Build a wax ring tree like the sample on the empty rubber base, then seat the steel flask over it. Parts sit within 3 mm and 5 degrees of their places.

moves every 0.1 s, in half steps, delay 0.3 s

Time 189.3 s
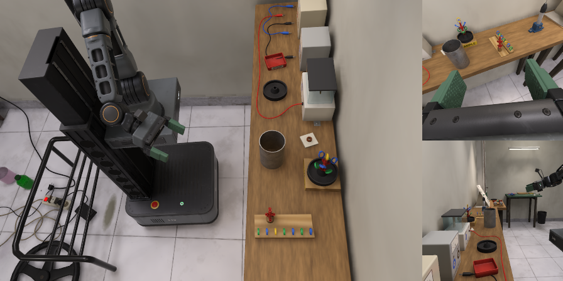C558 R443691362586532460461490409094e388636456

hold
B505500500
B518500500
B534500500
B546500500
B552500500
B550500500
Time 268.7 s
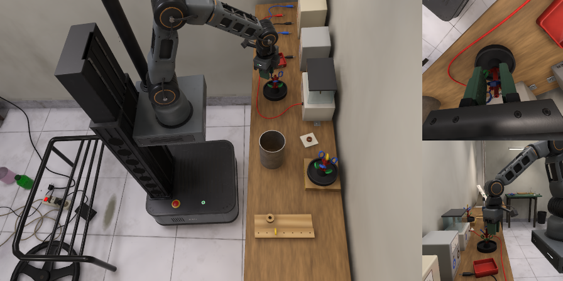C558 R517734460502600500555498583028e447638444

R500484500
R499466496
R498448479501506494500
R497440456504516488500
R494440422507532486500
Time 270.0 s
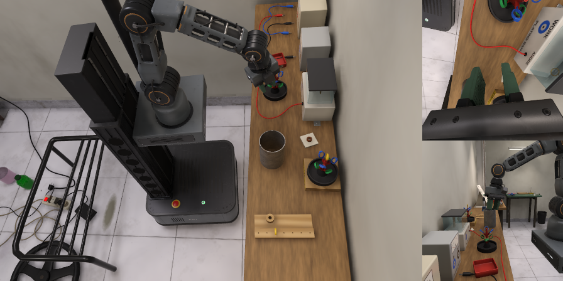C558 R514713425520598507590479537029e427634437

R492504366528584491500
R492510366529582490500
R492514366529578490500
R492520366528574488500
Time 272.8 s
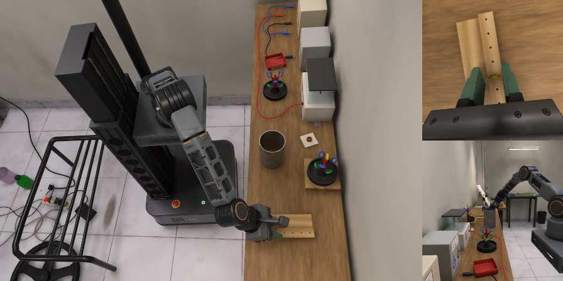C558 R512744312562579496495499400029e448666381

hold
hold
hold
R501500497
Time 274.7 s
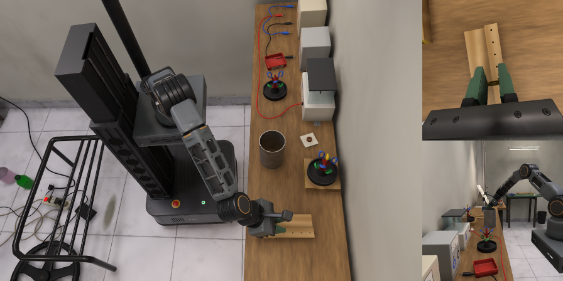C558 R514736315562578495497496400020e448661385

R511444625498470501500
R514450628497466499500
R513456631497462499500
R512462634496458501500
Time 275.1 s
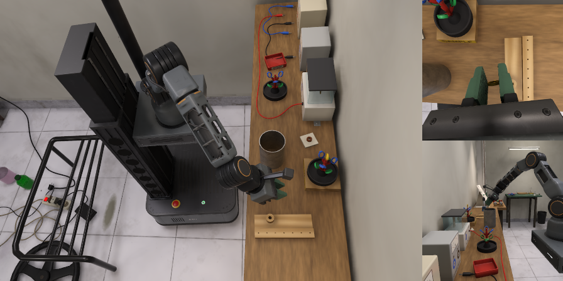C558 R516721337562578502511494401020e444647401

R511466635496456501500
R512472636497454499500
R512476636496452498500
R511484639496450498500
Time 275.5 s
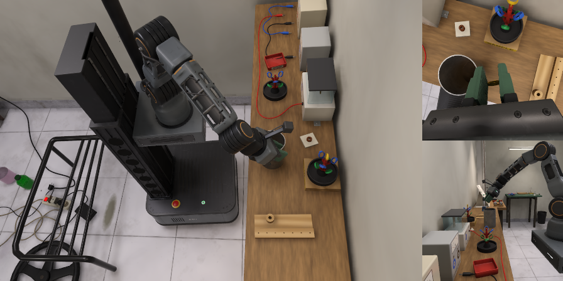C558 R519712365560579516537491407020e439639416

R510488640497448499500
R510494640498446501500
R510500638500446500500
R509510639501446502500
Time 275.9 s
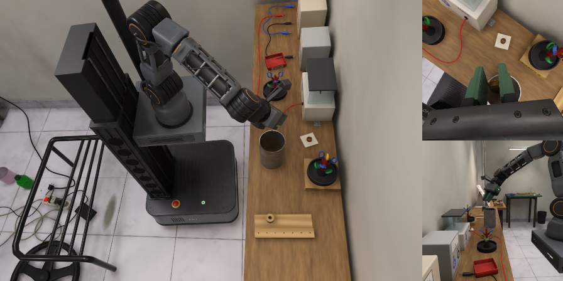C558 R521707393552579532565487425020e435636427

R507516637502448503500
R508526634503450505500
R507534630503454508500
R505544612505462511500
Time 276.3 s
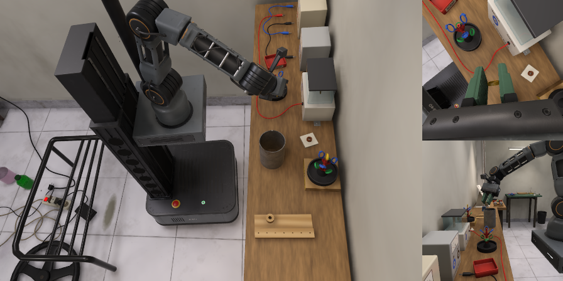C558 R523707422536580548588487455020e434635432

R503548587503470512500
R503542551504482509500
R501532523502492506500
R499518506
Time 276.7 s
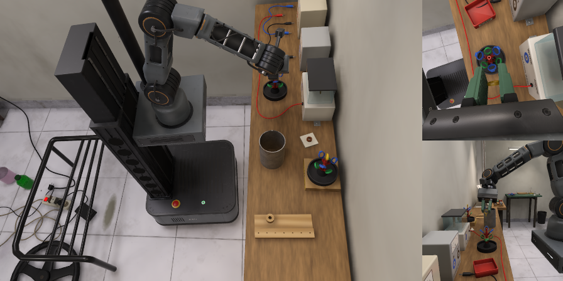C558 R524715451512580558599494488020e445638434

R500508500
hold
hold
R501504504502500499500
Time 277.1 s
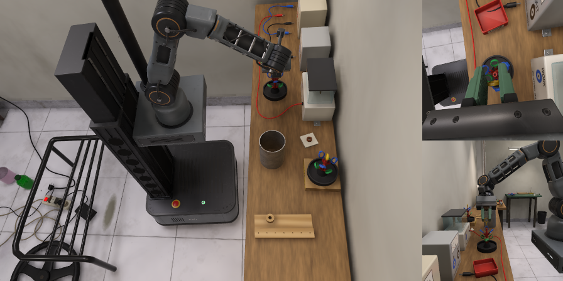C558 R524721456506580559600498493020e449639435

R501508512
R501510512502500499500
R501508509
R501506504
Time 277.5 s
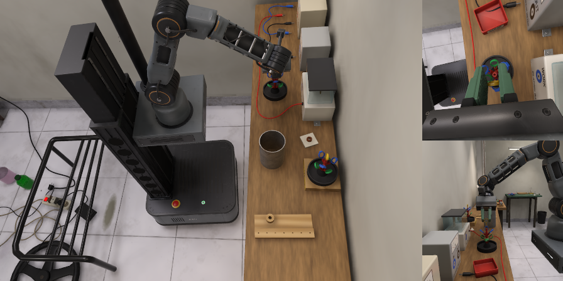C558 R524721456506580560600498493020e449639435

R499506503
R500506500
R500506500
R500506500
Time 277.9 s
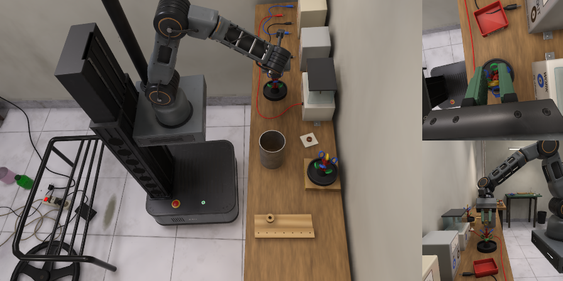C558 R524723458506580560600497493020e450639435

R500508500
R500510500
R500510500
R500506500
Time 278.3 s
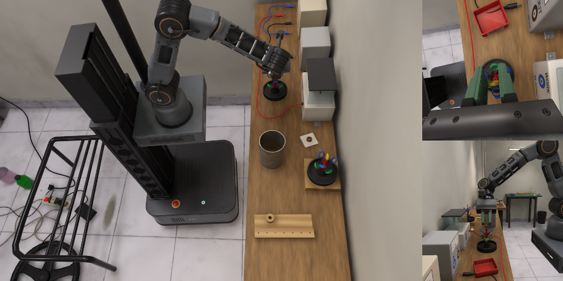C558 R524724458506580560600497493020e451640435

hold
hold
R500500500501500502509
hold
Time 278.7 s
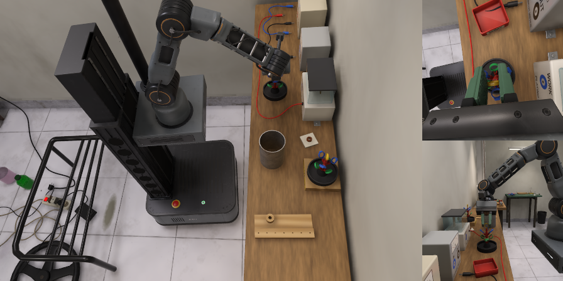C558 R524726458506580560600497493020e451640435

hold
hold
hold
hold
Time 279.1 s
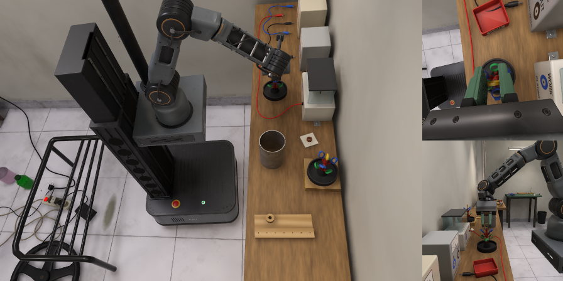C558 R524726458506579561600498493025e452640435

R499488491
R498474479501502497540
R494458456500510493540
R490448432499522491540
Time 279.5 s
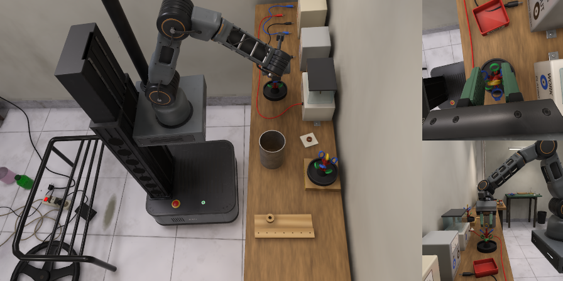C558 R524726458506579561600498493029e452640435

R482450409501538490540
R477460393503554491540
R473474384506566494540
R470484380507572496535
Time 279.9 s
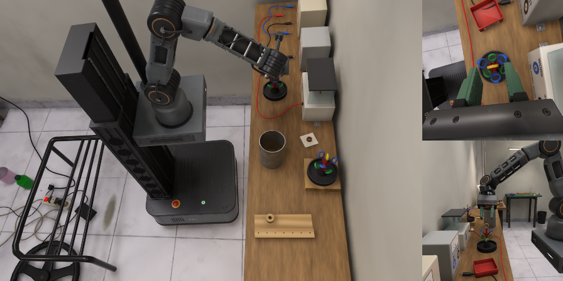C558 R523718449514579560599494486041e444638433

R469492379508576494500
R467496375509578496500
R466500374509576496500
R465504376508572497500
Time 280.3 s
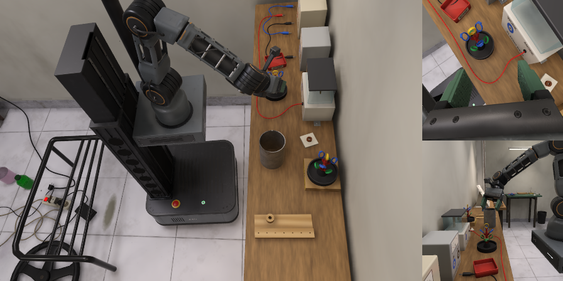C558 R518712425543575550582490444077e430634433

R465508379509566499500
R467512385507556500500
R474520404506540501500
R485524431505524504500
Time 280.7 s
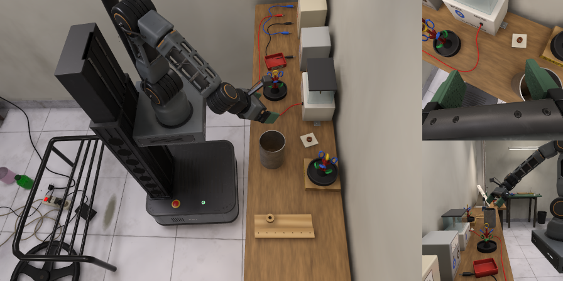C558 R510712396568570522536494407094e423634435

R496526462504512502500
R503522486
R504514499501502502500
hold
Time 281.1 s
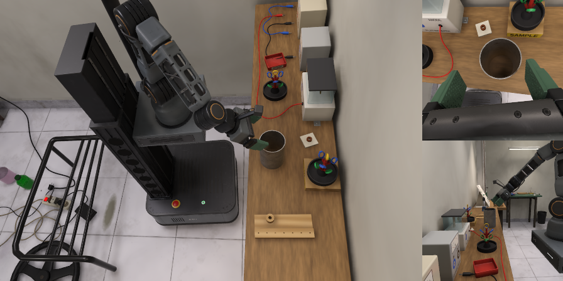C558 R505715378571570508511499401094e427634430

hold
hold
R510510501
R519522499
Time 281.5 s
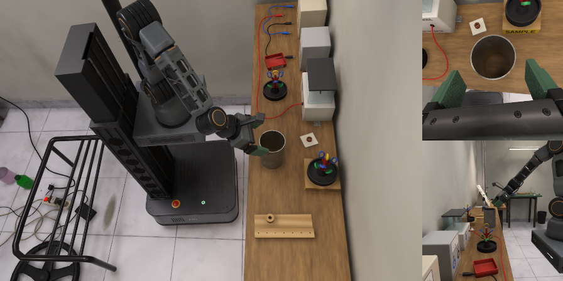C558 R506718378570571507510500401094e428635429

R527534501
R531538503
R532540505
R528536503
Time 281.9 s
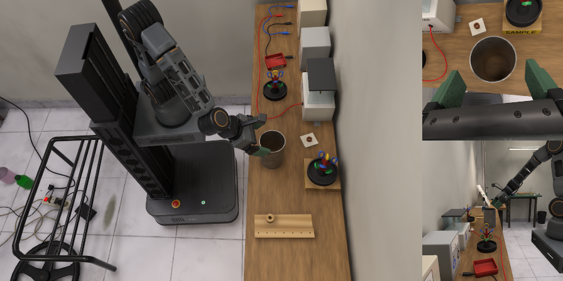C558 R508721378570571507510500401094e431635425

R521526503
R513516501
hold
hold
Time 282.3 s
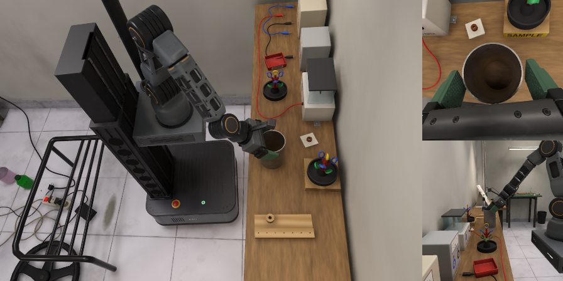C558 R514728378570571507510500401094e436637421

hold
R500500500500500500476
hold
hold
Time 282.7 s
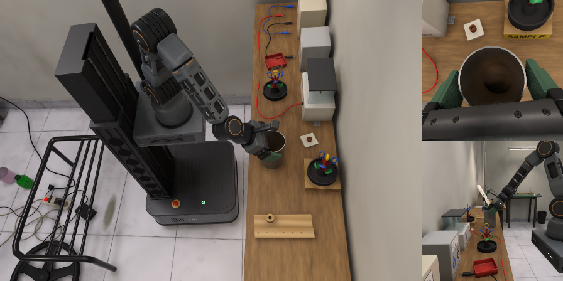C558 R516730379570571507510500401094e438638420

hold
hold
hold
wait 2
R500486500
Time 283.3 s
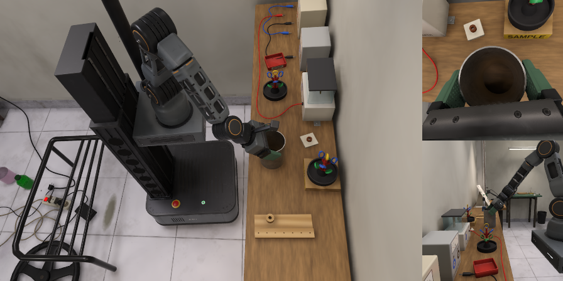C558 R516730379570571507510500401084e438638420

R501468502499500498500
R504438517493496493500
R506416537488492489500
R510414568491488489500
R513424592496484493500
R516436607501480497500
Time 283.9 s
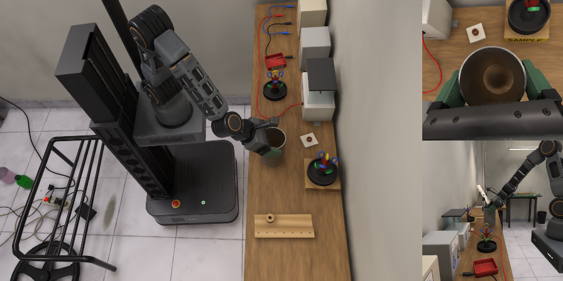C558 R516724380571570507511498401084e435636424

R516442614502480499500
R516450617504480502500
R517456619504478502500
R518460620503476505500
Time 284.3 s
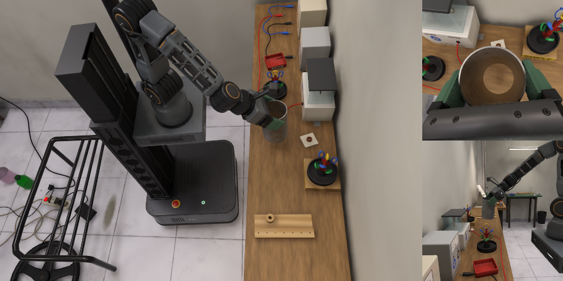C558 R519708398574567512521493403084e423634436

R517462623503476505500
R516466624502476503500
R515472620502474503500
R513482606502474503500
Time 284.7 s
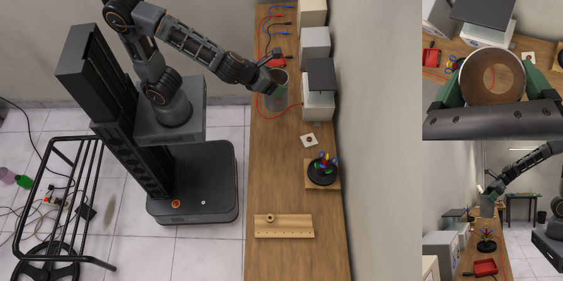C558 R522699423569568524536496407084e415634440

R511490589501478502500
R507502560501484502500
R502510532501492502500
R502508511501496502500
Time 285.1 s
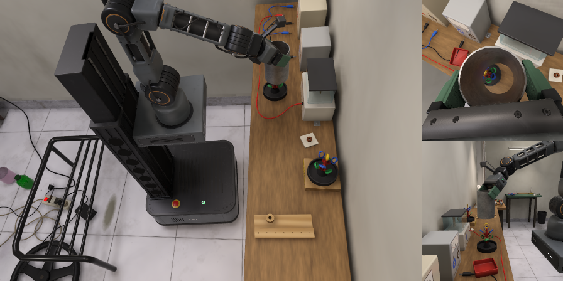C558 R525694447561570536552498415084e414634439

R501502502
hold
hold
R500506500499500503500
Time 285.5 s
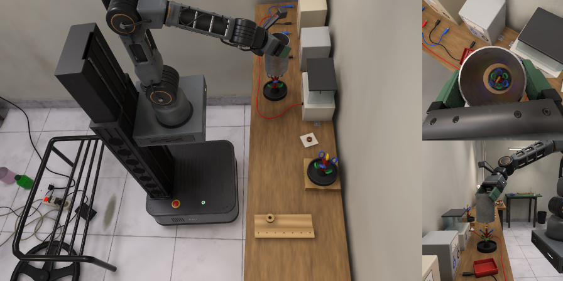C558 R526695456557571542559500419084e417634438

R500516500499500506500
R500526500
R500534500
R499538498
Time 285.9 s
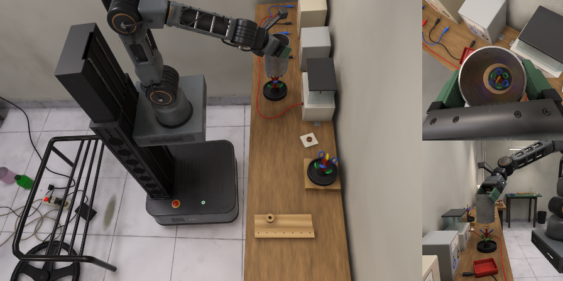C558 R526696456556572541559500419084e418634438

R497538499
R497530499
R497520499
R499508498
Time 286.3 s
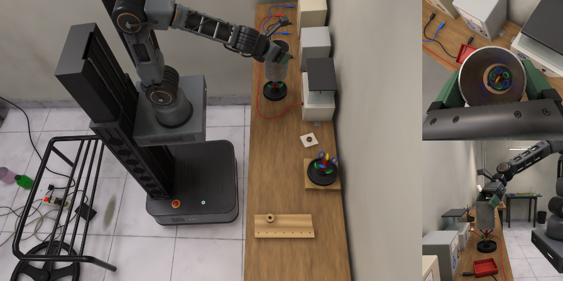C558 R526704456556572541559501419084e421634438

R499502498
hold
hold
R500510500
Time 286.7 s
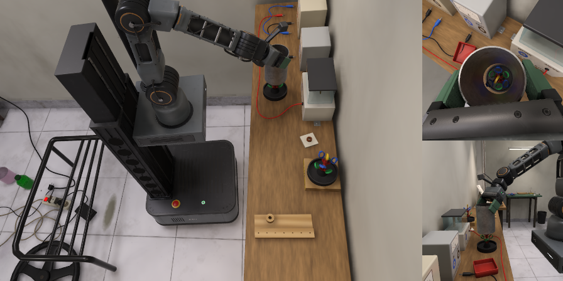C558 R526708456556572541559501419084e423634438

R498526501
R498544501
R499552498
R499552498
R499542498
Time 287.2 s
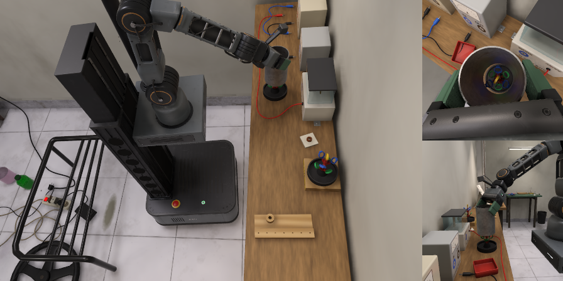C558 R526712456556572541559501419084e426634438

R497528499
R497518499
R497514499
R497512499
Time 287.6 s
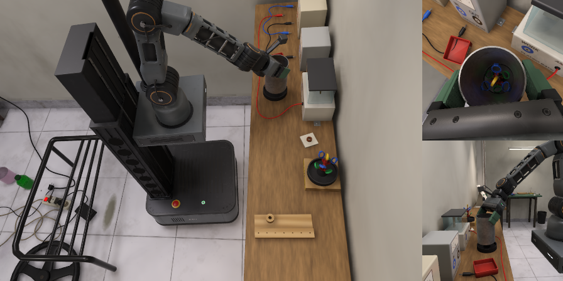C558 R526723456556572541559501419084e433635438

R499512498
R499512498
R500510500
R498506501
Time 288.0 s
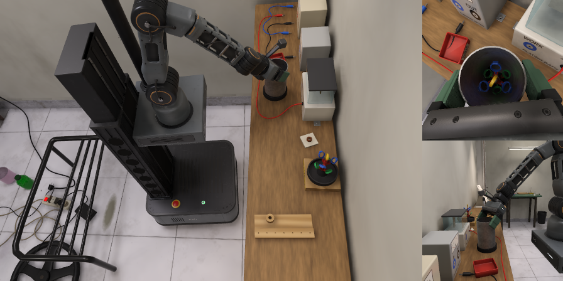C558 R526726456556572541559501419084e435635437

hold
hold
R500502500
hold
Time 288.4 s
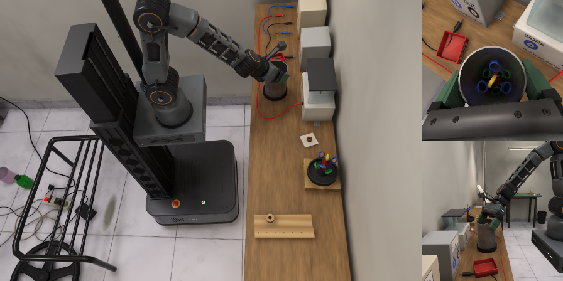C558 R526728456556572541559501419084e436635437

R501504502499500503510
R501502502
hold
hold
R499498498500500500500
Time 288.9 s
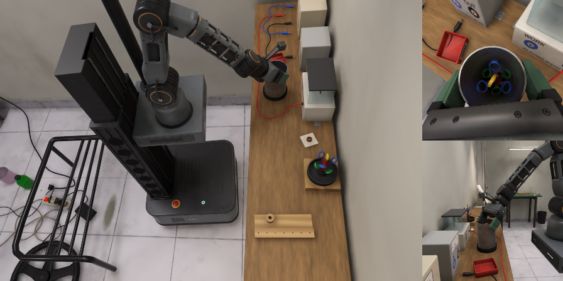C558 R526728456556572541559501419084e436635437

R494490494
R486478490
R473456482
R461434471
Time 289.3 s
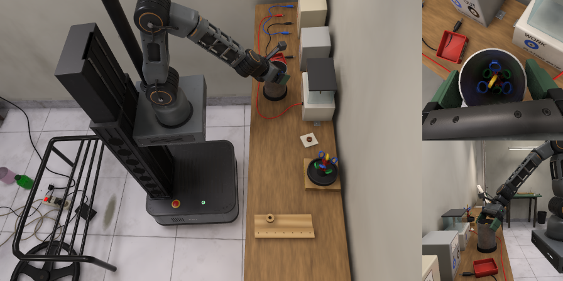C558 R526728456556572541559501419094e436635437

R451420463
R450418461
R456430467
R467448476
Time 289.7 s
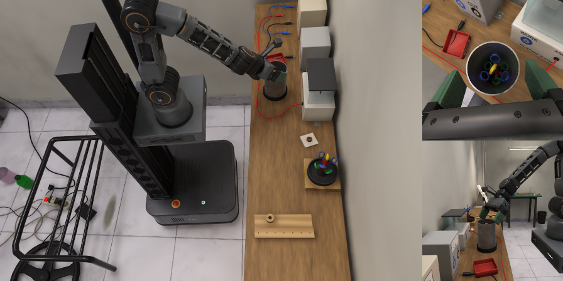C558 R521719452556572541559501419094e425634438

R484472487
R495490496
hold
hold
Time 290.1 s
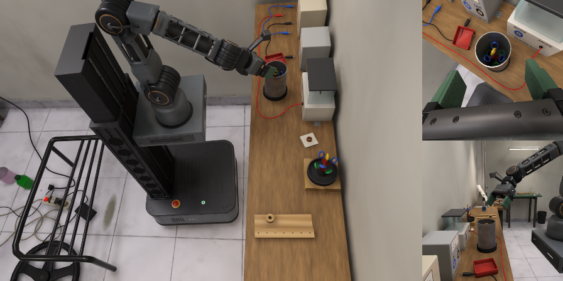C558 R511704445556572541559500419094e407635441

hold
hold
hold
hold
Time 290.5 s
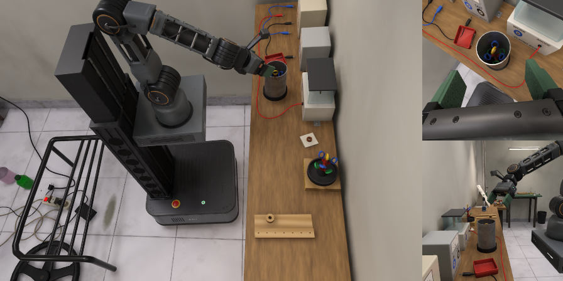C558 R511704445556572541559501419094e407635441

hold
hold
hold
hold
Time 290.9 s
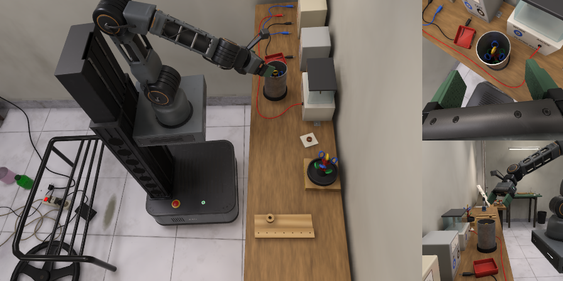C558 R511704445556572541559501419094e407635441

hold
hold
hold
hold
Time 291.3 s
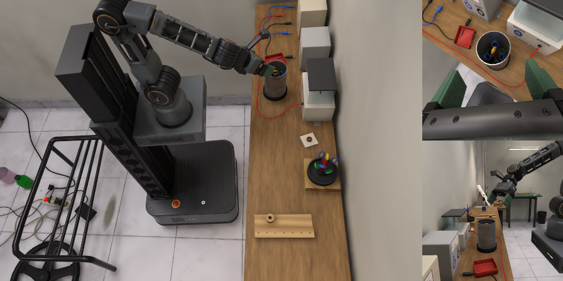C558 R511704445556572541559501419094e407635441

done
